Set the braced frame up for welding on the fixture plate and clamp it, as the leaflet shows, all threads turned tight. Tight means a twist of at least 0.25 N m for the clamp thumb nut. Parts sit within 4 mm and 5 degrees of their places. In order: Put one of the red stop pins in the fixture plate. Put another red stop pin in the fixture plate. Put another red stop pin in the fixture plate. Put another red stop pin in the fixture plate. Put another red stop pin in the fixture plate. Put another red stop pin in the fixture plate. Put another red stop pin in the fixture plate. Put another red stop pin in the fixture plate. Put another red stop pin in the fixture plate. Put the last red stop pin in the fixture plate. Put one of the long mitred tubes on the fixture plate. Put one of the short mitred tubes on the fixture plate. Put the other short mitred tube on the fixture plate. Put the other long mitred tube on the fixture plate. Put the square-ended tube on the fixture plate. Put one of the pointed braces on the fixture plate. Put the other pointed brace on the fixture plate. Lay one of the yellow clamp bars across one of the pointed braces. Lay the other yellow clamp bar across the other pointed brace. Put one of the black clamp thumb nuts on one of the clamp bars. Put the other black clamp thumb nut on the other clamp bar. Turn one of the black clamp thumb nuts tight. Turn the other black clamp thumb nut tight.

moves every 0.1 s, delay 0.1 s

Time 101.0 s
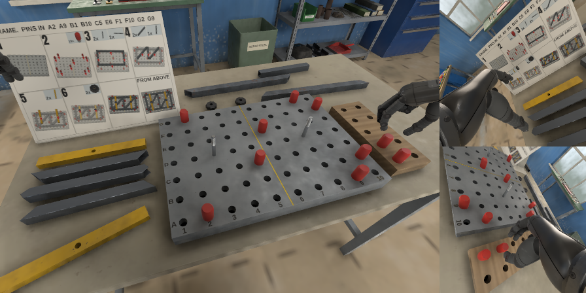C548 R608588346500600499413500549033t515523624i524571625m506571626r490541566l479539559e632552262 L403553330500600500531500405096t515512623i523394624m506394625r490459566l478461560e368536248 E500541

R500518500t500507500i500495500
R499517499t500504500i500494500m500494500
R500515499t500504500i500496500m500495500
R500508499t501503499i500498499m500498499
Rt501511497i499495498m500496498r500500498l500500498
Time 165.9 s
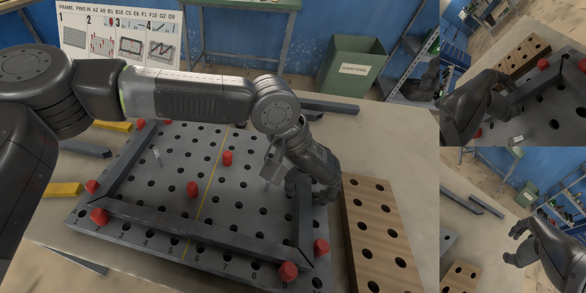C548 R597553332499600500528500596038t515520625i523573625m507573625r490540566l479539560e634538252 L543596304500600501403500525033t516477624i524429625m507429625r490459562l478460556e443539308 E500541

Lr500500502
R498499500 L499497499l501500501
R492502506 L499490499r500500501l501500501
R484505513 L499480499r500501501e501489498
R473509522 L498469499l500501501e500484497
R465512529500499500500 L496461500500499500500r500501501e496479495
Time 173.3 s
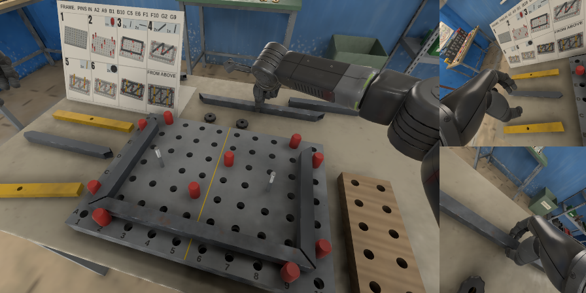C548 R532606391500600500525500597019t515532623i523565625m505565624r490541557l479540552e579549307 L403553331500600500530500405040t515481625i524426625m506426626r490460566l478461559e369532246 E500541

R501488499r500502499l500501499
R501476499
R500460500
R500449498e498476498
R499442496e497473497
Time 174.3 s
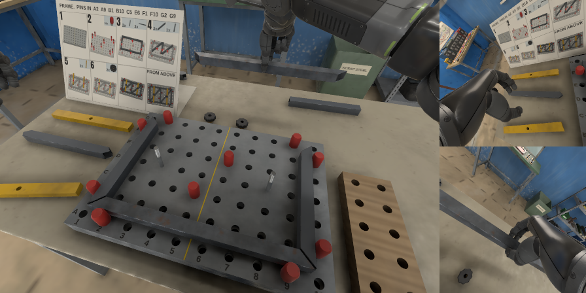C548 R530567388499600500525500597019t515532624i523566625m505565625r490543556l478542551e577531304 L403552330500600500530500405040t515481625i524426625m506426626r490460566l478461559e369532246 E500541

R490442481e489473492
R486447475e489475492
R481458467e494478491
R476466460e498479490
R473483453e502484491
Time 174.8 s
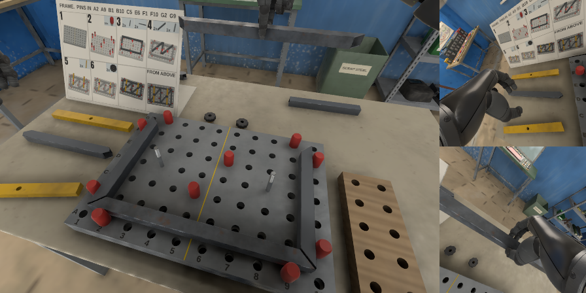C548 R523542376500600500525500597019t515532624i523566625m505565625r490543556l478542551e573518301 L403552331500600500530500405040t515481625i524426625m506426626r490460566l478461559e369532246 E500541

R472496452e502490494
R474510455e503496497
R477521461e501502501
R482532469e502508504
R487538477e501512506
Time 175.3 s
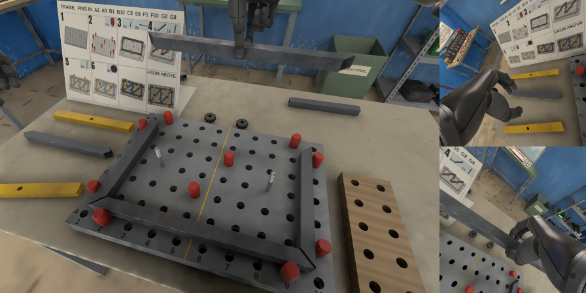C548 R510546355500600500525500597019t515532624i523566625m505565625r490543556l478542551e575514298 L403553331500600500530500405040t515481625i524426625m506426626r490460566l478461559e369532246 E500541

R491540483e501514507
R493540487e501515507
R496538490e500515507
R497539493e500516507
R499538495
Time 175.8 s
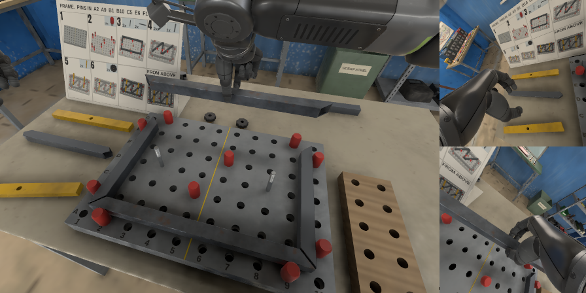C548 R505567348500600500525500597019t515532624i523566625m505565625r490543556l478542551e576521301 L403552331500600500530500405040t515481625i524426625m506426626r490460566l478461559e369532246 E500541

R499536496
R500530497
R500523498
R501512499
hold
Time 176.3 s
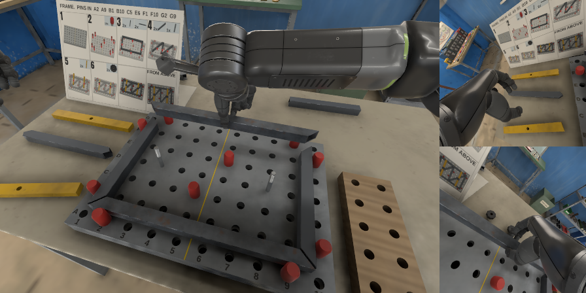C548 R504584347500600500525500597019t515532624i523566625m505565625r490543556l478542551e576529304 L403552331500600500530500405040t515481625i524426625m506426626r490460566l478461559e369532246 E500541

hold
hold
hold
R500498498
R500499498499500501500
R499500497498500501500
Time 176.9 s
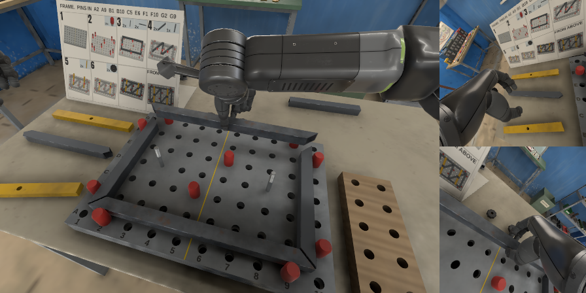C548 R504585347500600500525500597019t515532624i523566625m505565625r490543556l478542551e576530305 L403552331500600500530500405040t515481625i524426625m506426626r490460566l478461559e369532246 E500541

R500500498498500501500t502531486
R500501498
R501503499
R502505500
R502506502
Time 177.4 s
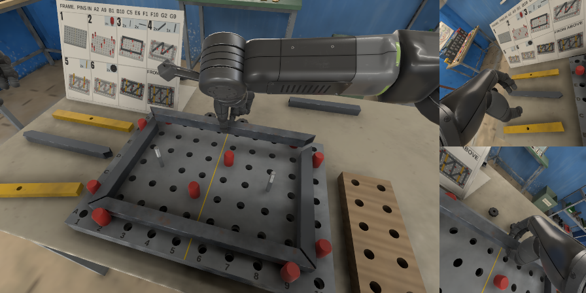C548 R504587346499600497525503597019t514532623i523565625m505566625r490543556l478542551e576531305 L403552331500600500530500405040t515481625i524426625m506426626r490460566l478461559e369532246 E500541

R502508502
R501511500e497505502
R501511499e499503501
R501510499
R501506499
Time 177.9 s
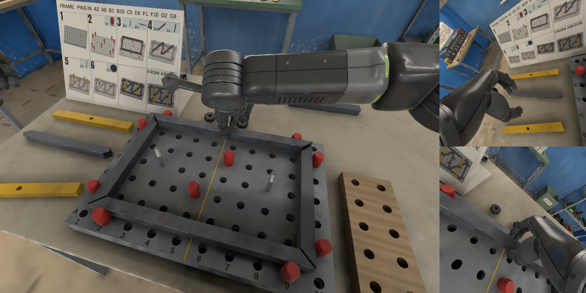C548 R504593347499600497525503597019t514531623i523565625m505565625r490543556l478542551e576534306 L403552331500600500530500405040t515481625i524426625m506426626r490460566l478461559e369532246 E500541

R501504499
hold
hold
hold
R501499499t501517495i499492498m500491497
Rt500499500i500499500m500499500
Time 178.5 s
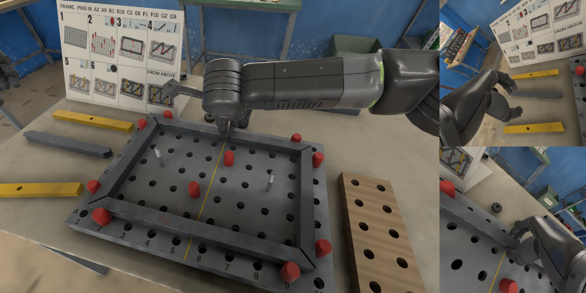C548 R504596347499600497525503597019t514531624i523565625m505565625r490543556l478542551e576536306 L403553331500600500530500405040t515481625i524426625m506426626r490460566l478461559e369532246 E500541

Ri500501500m500501500
R501499499t500499500i500502500m500502500
Rt500499500i500502500m500502500
Rt500498500i500503500m500503500
Rt500493500i500505500m500505500r500499504l500499503 L501498499
Rt501494500i501503500m501503500
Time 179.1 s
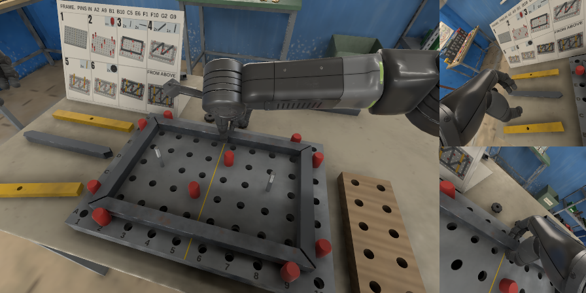C548 R504596347499600497525503597026t514528624i523568625m505568625r490543556l478542551e576536306 L403553331500600500530500405040t515481625i524426625m506426626r490460566l478461559e369532246 E500541

Ri501501500r500498507l501498506
Rl500499503
R501494499r500500504
R501485499r500500502l500500502
R506479502r500500502
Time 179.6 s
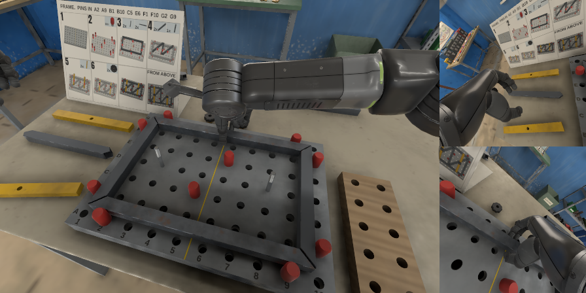C548 R504595347499600497525503597034t515522624i524571625m506571625r490541563l478540556e576535306 L403552331500600500530500405040t515481625i524426625m506426626r490460566l478461559e369532246 E500541

R515478506
R528483513t500499500i500502500m500501500r500500502l501500502
R540490520500499500500e527496490
R547497524
R550499526m500501500
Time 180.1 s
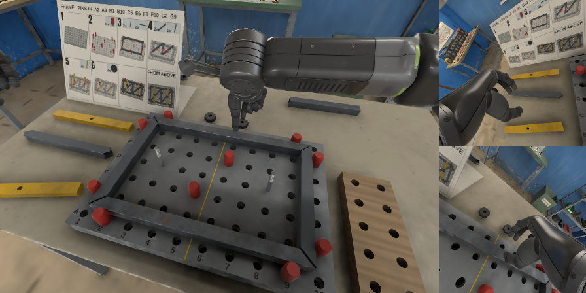C548 R514587353499600497524503597036t515521624i524573625m506572625r490541566l479540559e584532303 L403552331500600500530500405040t515481625i524426625m506426626r490460566l478461559e369532246 E500541

R550499526501500499500r500499500
R549499525
R549499524501500500500e525506487
R549498525e522503487
R550498525502499500500
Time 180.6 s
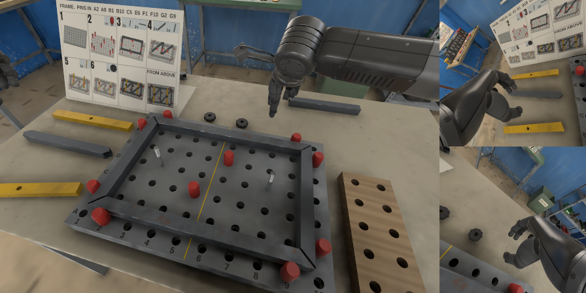C548 R538587366499600498524502597037t515521624i524573625m506573625r490540566l479540559e598536297 L403552331500600500530500405040t515481625i524426625m506426626r490460566l478461559e369532246 E500541

R549499525
R549500525
R549499525
R548499524e506503496
R547500524
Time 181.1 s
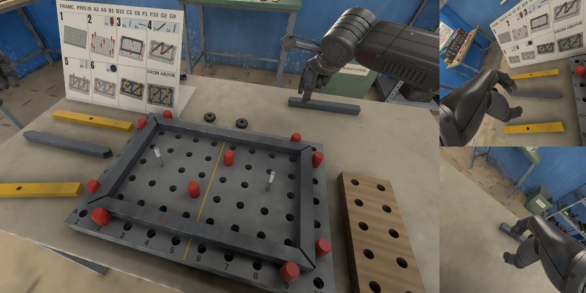C548 R563587380499600499523501597037t515521624i524573625m506573625r490540566l479540559e606539293 L403552331500600500530500405040t515481625i524426625m506426626r490460566l478461559e369532246 E500541

R545504523502500499500
R541510521
R533515516
R520518510
R510516505
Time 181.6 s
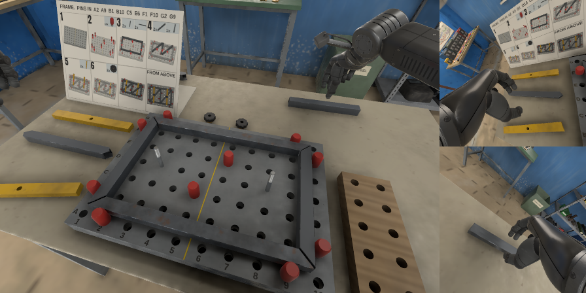C548 R584591392500600500523500597037t515521624i524573625m506573625r490540566l479540559e606543293 L403552331500600500530500405040t515481625i524426625m506426626r490460566l478461559e368532246 E500541

hold
hold
hold
R501499499
R501501499
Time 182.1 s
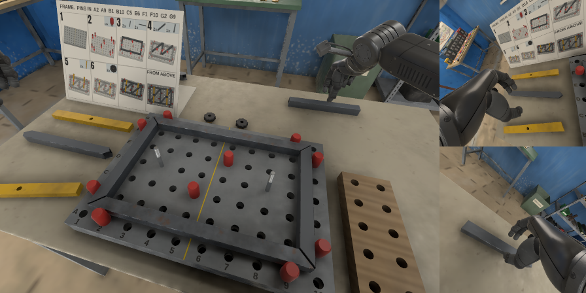C548 R586595393500600500523500597037t515521624i524573625m506573625r490540566l479540559e606545294 L403552331500600500530500405040t515481625i524426625m506426626r490460566l478461559e368532246 E500541

R500506500
R499512500500499500500
R499517500
R500518500500499500500t500502500i500498500m500498500
R500517500t500508500i500492500m500492500
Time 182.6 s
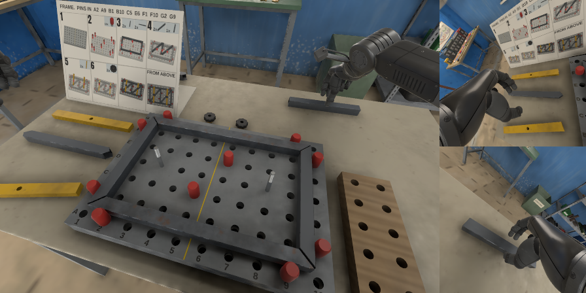C548 R586600394500600500522500598037t515521624i524573625m506573625r490540566l479540559e606548294 L403552331500600500530500405040t515481625i524426625m506426626r490460566l478461559e368532246 E500541

R501514499t500502500i500497500m500498500e499504501
R501508499t501509498i499496499m500496498r500500498l500500499
Rt500500501i500498500m500498500r500501500l500499500
R500499499t500502501i500497501m500496501
Rt500496501r500500501
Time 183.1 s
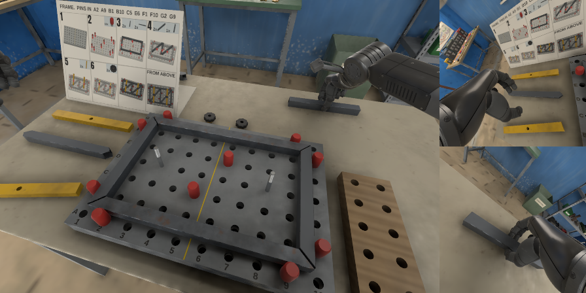C548 R586606394500600500521500598024t515528624i523567625m506567624r490540565l479539559e606550294 L403552331500600500530500405040t515481625i524426625m506426626r490460566l478461559e368532246 E500541

Ri500495500m500501500
Rt501512497i499494498m500495498r500500499
Rt502527492i499488496m499489495r500500497l500501498
Rt504537485i498484494m499483493l501500497
Ri498483493r500500497l501501497
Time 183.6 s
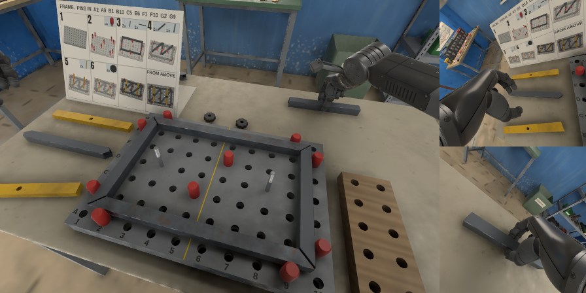C548 R586606394500600500521500598020t515529624i523564625m506564625r490540565l479539559e606550294 L403552331500600500530500405040t515481625i524426625m506426626r490460566l478461559e368532246 E500541

Rt504535485i497482493m499483493r500500497l501501497
Rr500500497
Rr500500497l500500498
Rt504534486m500484493r500500497l500500498
Rt504532486i498483494m501485493l500500498
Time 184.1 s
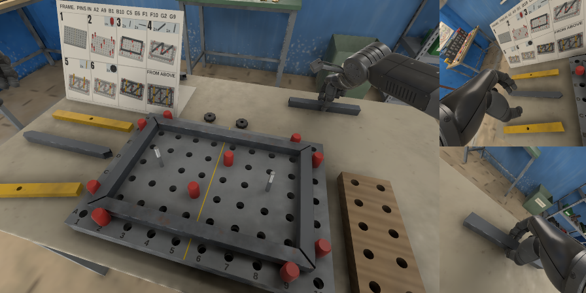C548 R586606394500600500521500598019t515530624i523564625m505564625r490540561l479540555e606550294 L403552331500600500530500405040t515481625i524426625m506426626r490460566l478461559e368532246 E500541

Rt504531487i498484495r500501497l500501498
R500494499t503530488i498485495m500486494
R500486499t503529488l500501499
R498473497500499501500t502528489m499487495r499501499l500501499
R494462494500497500500m499487494
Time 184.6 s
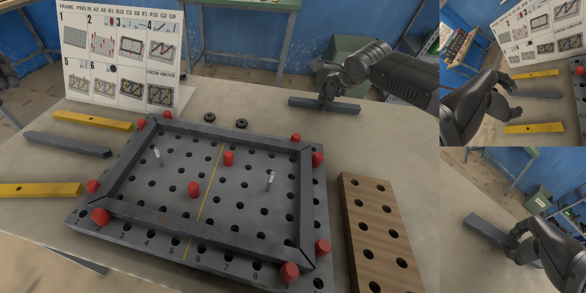C548 R586605393500600500521500598019t516530624i523564625m507564625r491541557l479541552e606549294 L403552331500600500530500405040t515481625i524426625m506426626r490460566l478461559e368532246 E500541

R485456487501493500500t502527490i498486495r499501499
R476458479500488500500r500502499e510482489
R469465472500485500500t502526490e511484489
R464473469500482500500e511487488
R461480467500481500500
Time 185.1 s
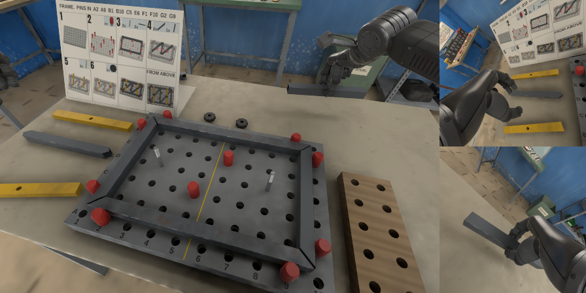C548 R578586386500600500507500600019t515530624i523564625m506564625r490543556l478542551e610541290 L403552331500600500530500405040t515481625i524426625m506426626r490460566l478461559e368532246 E500541

R461486467499481501500
R461491466499481501500t502527489
R461494467500481500500
R461496466500480500500
R461496466499481500500e501497498
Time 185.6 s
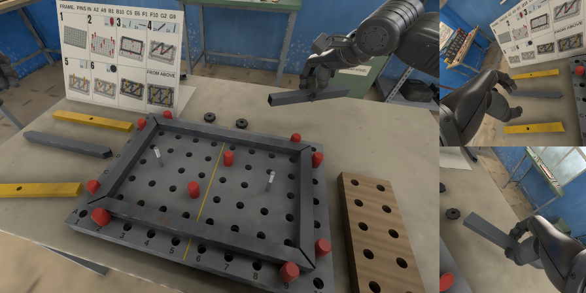C548 R558580370500600501474499597019t515530624i523564625m506564625r490543556l478542551e615539285 L403552331500600500530500405040t515481625i524426625m506426626r490460566l478461559e368532246 E500541

R461497466499481501500t503529489i499485495e500496499
R461497467500481501500
R461500466500481500500
R461498467500481500500
R461498466499480500500
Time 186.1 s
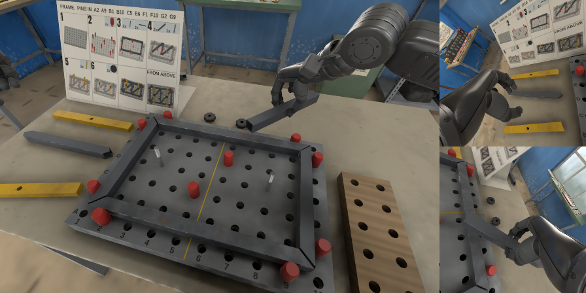C548 R538580353500600501444499583019t515530624i524563625m506564625r490543556l478542551e615539285 L403553331500600500530500405040t515481625i524426625m506426626r490460566l478461559e369532246 E500541

R461498467499481501500t503528489i497486495
R461498466500481501500e489499510
R462498467500481501500e487497511
R462498466500481500500e484497513
R462499467500481500500e481499515
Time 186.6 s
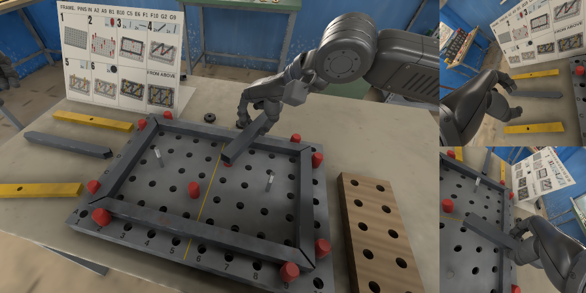C548 R518580336500600500419499559019t515530624i524564625m506564625r490543556l478542551e610539290 L403553331500600500530500405040t515481625i524426625m506426626r490460566l478461559e369532246 E500541

R462499467500481500500e480498515
R463501467500481500500e477499516
R469506472500485501500e480504514
R478511480500489501500e486505510
R489512489499494501500
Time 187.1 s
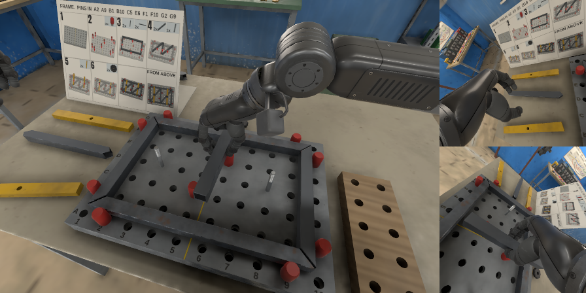C548 R500581320500600501405500530019t515530624i523564625m506564625r490543556l478542551e599538297 L403552331500600500530500405040t515481625i524426625m506426626r490460566l478461559e369532246 E500541

R497506495
R501500499500500500500
hold
hold
R500501499
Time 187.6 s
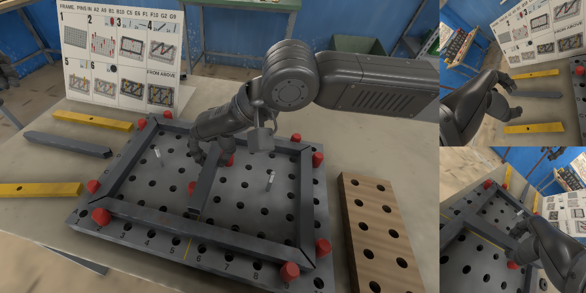C548 R497585317500600500403500525019t515530624i523564625m506564625r490543556l478542551e597540299 L403552331500600500530500405040t515481625i524426625m506426626r490460566l478461559e369532246 E500541

R500504500
R500506499
R501506499
R501506499
R501507499
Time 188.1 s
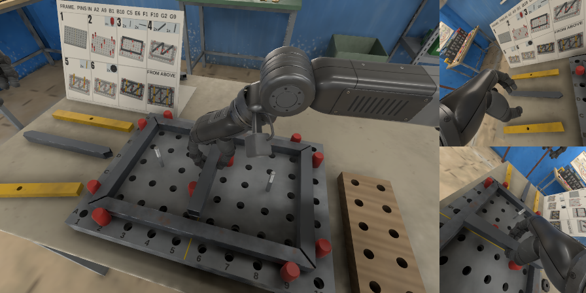C548 R496587317500600500403500525019t515530624i523564625m506564625r490543556l478542551e597541299 L403552331500600500530500405040t515481625i524426625m506426626r490460566l478461559e369532246 E500541

R501510499
R501513499
R501514499
R501512499
R501507499
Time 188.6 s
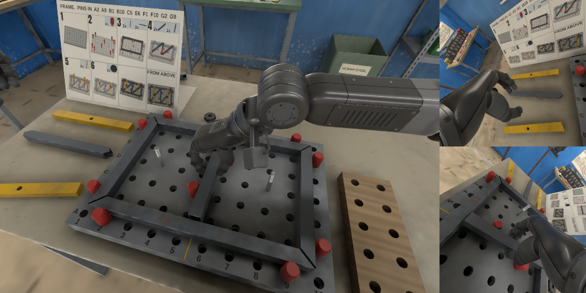C548 R496594318500600500403500525019t515530624i523564625m506564625r490543556l478542551e597544300 L403552331500600500530500405040t515481625i524426625m506426626r490460566l478461559e369532246 E500541

hold
R501498499500500500500
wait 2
R501499499t501515496i499493498m500493497
Rt499500500i500499500m500499500
Rt500499500i500501500m500501500
Rt500499500i500502500m500502500
Rt500499500i500502500m500502500
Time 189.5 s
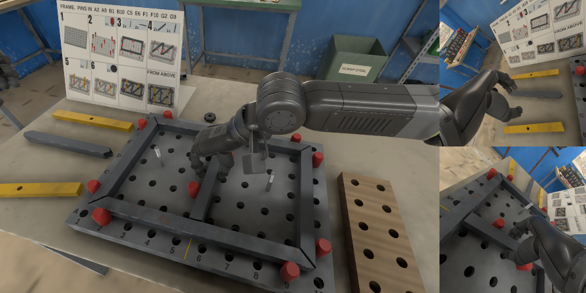C548 R496596318500600500403500525023t515527625i524565626m506566625r490543556l478542551e597546300 L403552331500600500530500405040t515481625i524426625m506426626r490460566l478461559e369532246 E500541

Rt500498500i500503500m500503500
Rt500494500i500505500m500506500r500498504l500499503
Rt500495500m500504500r500499503
Rt500497500r500498507l501498506
Rr500499504l500499503
R501494499r500500504l500500503
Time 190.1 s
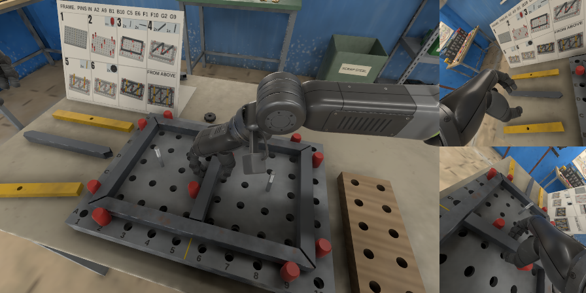C548 R496596318500600500403500525034t515522625i524571626m507571625r490541561l479540556e597546300 L403552331500600500530500405040t515481625i524426625m506426626r490460566l478461559e369532246 E500541

R501485499r500500502l500500502
R503474500499501500500r500500502
R509466502498503500500e506481494
R519466506497508501500t500495500i500505500m500506500r500500502l500500501
R532471511495513502500t500490500i500511500m500511500r500499501
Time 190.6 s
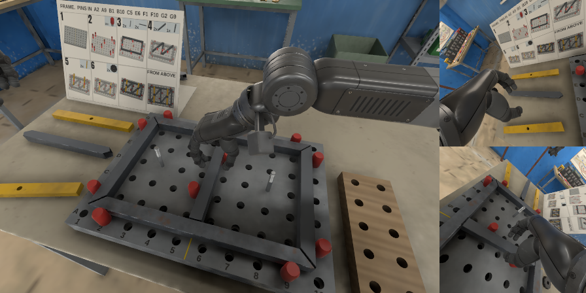C548 R498586318500600498404501528034t515522625i524571626m507571625r490541565l478540558e598541299 L403552331500600500530500405040t515481625i524426625m506426626r490460566l478461559e369532246 E500541

R540480513493517502500t500488500i500512500m500512500r500499501
R543487515492518502500l501499501
R542493514492518503500
R543497514492518503500
R543499514493518503500e526504475
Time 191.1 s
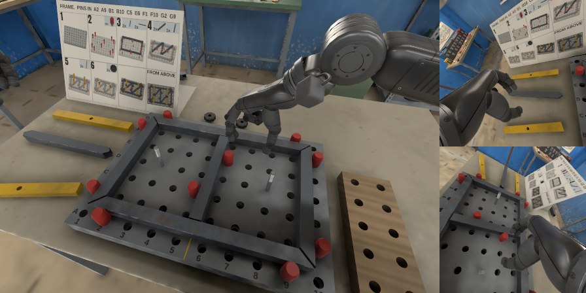C548 R518578325493599487416502555059t515510625i524584626m507584625r490540566l479539560e611540289 L403552331500600500530500405040t515481625i524426625m506426626r490460566l478461559e369532246 E500541

R544499514494518504500e523504475
R543499514494519504500e522506475
R543500514494518505500e519506476
R543500514494518505500
R543499513495518505500
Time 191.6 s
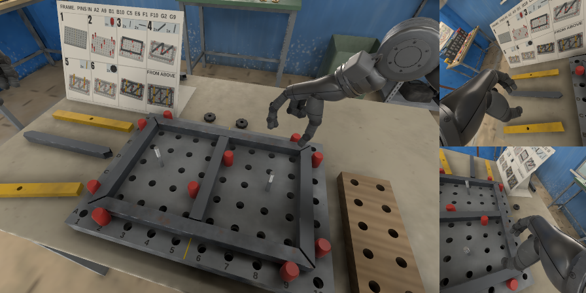C548 R539578333480596480438504578060t515509625i524584626m507584625r490540566l479539560e623543277 L403552331500600500530500405040t515481625i524426625m506426626r490460566l478461559e368532246 E500541

R542500513495518505500
R542500513496518506500
R542500513496518507500
R543499513496518507500
R542499512497518507500
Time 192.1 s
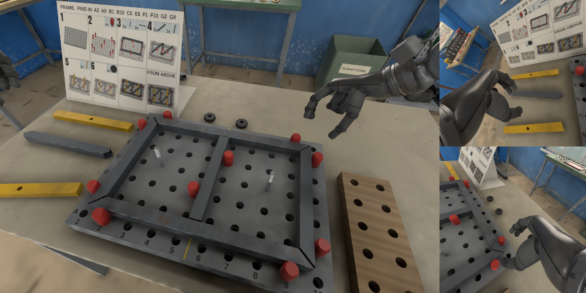C548 R559578341463591481465506594060t515509625i524584626m507584625r490540566l479539560e630547265 L403553331500600500530500405040t515481625i524426625m506426626r490460566l478461559e368532246 E500541

R542500512497518507500
R542500512498518507500
R541500512498518507500e506500484
R542500512499519507500
R541499512499518507500
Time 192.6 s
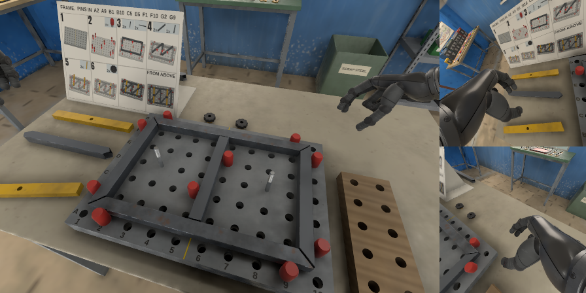C548 R580579348447584491496508600060t515509625i524584626m507584625r490540566l479539560e634549256 L403553331500600500530500405040t515481625i524426625m506426626r490460566l478461559e368533246 E500541

R542500511500518507500
R541499511500518507500
R540500511501518507500
R540500511501519507500
R540500511501519507500
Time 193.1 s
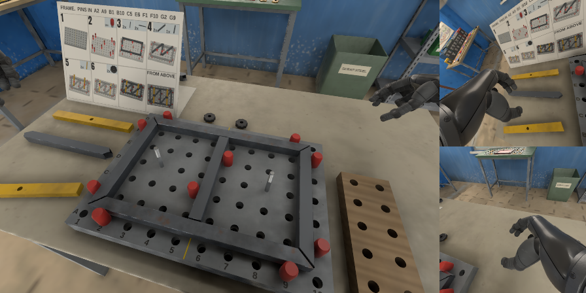C548 R601579355436577509526510596060t515509625i524584626m507584625r490540566l479539560e636551250 L403553331500600500530500405040t515481625i524426625m506426626r490460566l478461559e368532247 E500541

R539500511502518507500
R540500511503518507500
R540500511503518507500
R539501511503519507500
R538503511504519506500
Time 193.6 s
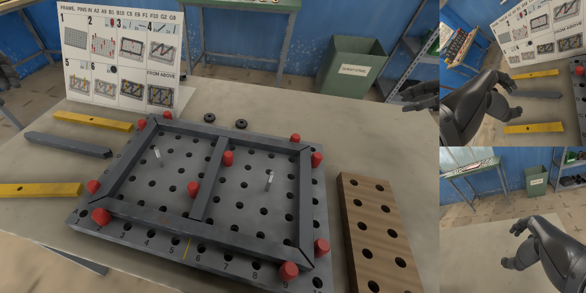C548 R621579362434567533554512583060t515509625i524584626m507584625r490540566l479539560e637552247 L403553331500600500530500405040t515481625i524426625m506426626r490460566l478461559e368532247 E500541

R533508509504516505500
R523513506503511504500
R513512504501507502500
R505507502
R501501500
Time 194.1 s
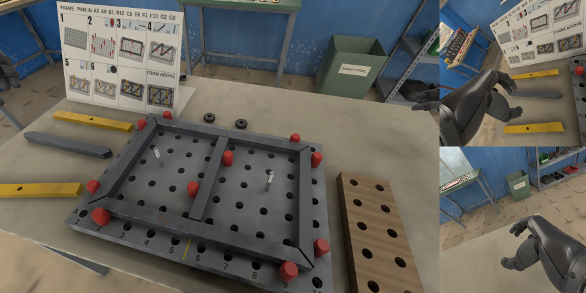C548 R634584367438561549569514571060t515509625i524584626m507584625r490540566l479539560e637553247 L403553331500600500530500405040t515481625i524426625m506426626r490460566l478461559e368532247 E500541

hold
hold
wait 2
R497499500
hold
hold
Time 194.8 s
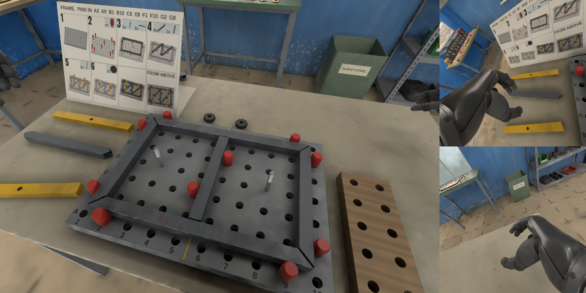C548 R633584367438561549570514570060t515509625i524584626m507584625r490540566l479539560e637553247 L403553331500600500530500405040t515481625i524426625m506426626r490460566l478461559e368532247 E500541

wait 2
Rt500498500i499503500m499497499
Rt500492501i497510501m498480490
Rt500485500i494517500m499466473
R499498499t500482498i494517498m500466459
Rt500487498i494511497m503481464
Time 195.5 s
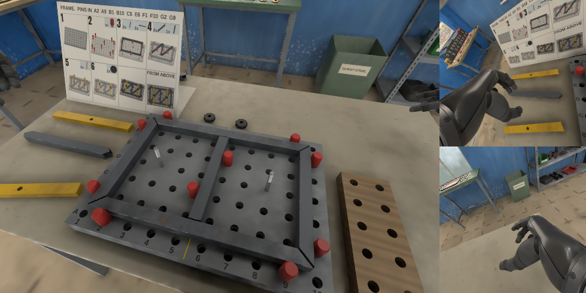C548 R633584367438561549570513570064t515498625i519599626m503556606r490540566l479539560e637553247 L403553331500600500530500405040t515481625i524426625m506426626r490460566l478461559e368532247 E500541

Rm502495479
Rt500497499m500499491
Rm500499495
hold
B502503507
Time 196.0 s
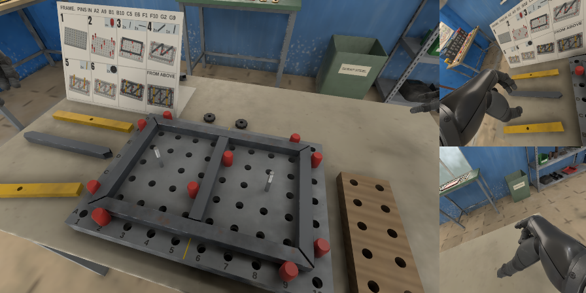C548 R633584367438561549570513571072t515488623i515606624m506544575r490540566l479539560e637553247 L403553331500600500530500405040t515481625i524426625m506426626r490460566l478461559e368532247 E500541

B506510519
B510518535
B513526548
B516533560
B519537568
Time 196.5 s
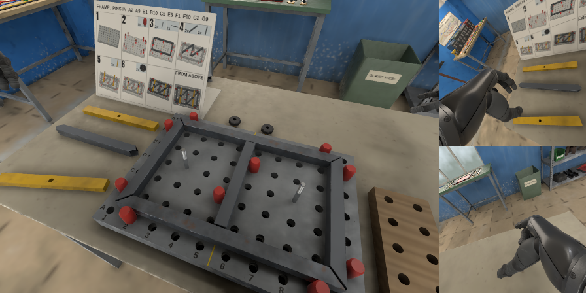C548 R632584367438561549570514571072t515488623i515606624m506543574r490540566l479539560e638553243 L402552331499600500530500405040t515481625i524426625m506426626r490460566l478461559e369533248 E500541

B520539574
B520541577
B519540575
B518538571
B517534563
